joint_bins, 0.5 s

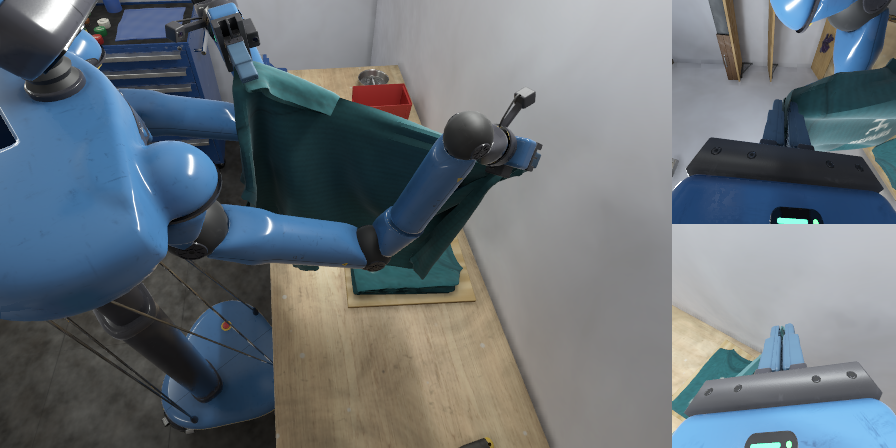R joints 31 58 106 11 -106 149, 648 -506 1481, 80 -26 -53, -4 -92 39, 6. L joints -28 65 130 82 -104 99, 278 -133 1620, -28 -94 -20, 16 16 -97, 8. Torso joints 804. Base. Camera 5 -642 1991, 40 42 -81, 75 -66 3

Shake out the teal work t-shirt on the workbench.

128 128 128 128 128 128 16 128 128 128 129 128 128 18 128 132 126 131
